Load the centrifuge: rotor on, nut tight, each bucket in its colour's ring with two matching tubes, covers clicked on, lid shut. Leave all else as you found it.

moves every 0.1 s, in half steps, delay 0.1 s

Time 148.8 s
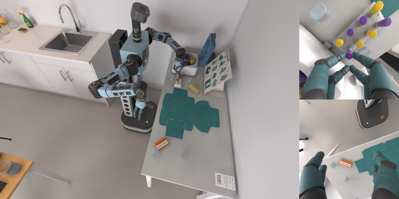C553 R485702382500600500556500583112t519434631i519566631m481566631r481434631e414669400 L567744533500600500417500444010t519513630i519487630m481496630r481507630e538696604

L500412500e523468494
L502412506e526450502
L508410516e522438509
L522416539501496502500e508440523
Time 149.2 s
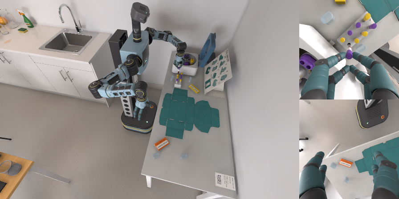C553 R485702382500600500556500583112t519434631i519566631m481566631r481434631e414669400 L567730533500600500417500444010t519513630i519487630m481496630r481507630e541690604

L538428569501494502500
L555444595500492500500
L566458613500492500500
L570468618500490500500
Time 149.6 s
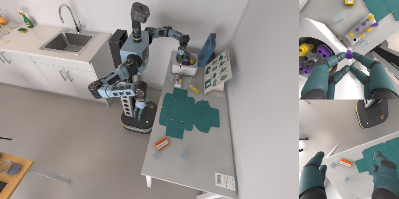C553 R485702382500600500556500583112t519434631i519566631m481566631r481434631e414669401 L573718542500600500419500442010t519513630i519487630m481496630r481507630e540681609

L566478613500490500500
L552496590
L532520557
L513532527
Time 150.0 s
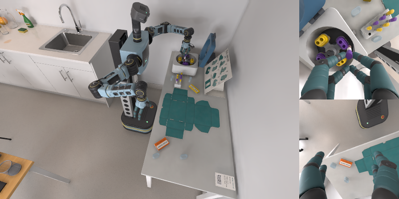C553 R485702382500600500556500583112t519434631i519566631m481566631r481434631e414669401 L584714560499600499422499437010t519513630i519487630m481496630r481507630e534676616

hold
hold
hold
L498500501
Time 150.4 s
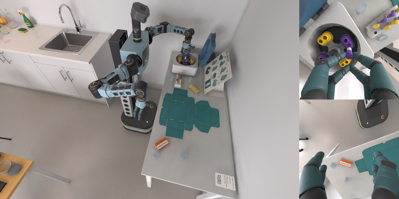C553 R485702382500600500556500583112t519434631i519566631m481566631r481434631e414669401 L586718564500600499422499437010t519513630i519487630m481496630r481507630e533676617

hold
L498502501
L498510501501500497500
L497520499503498497500
L498526501
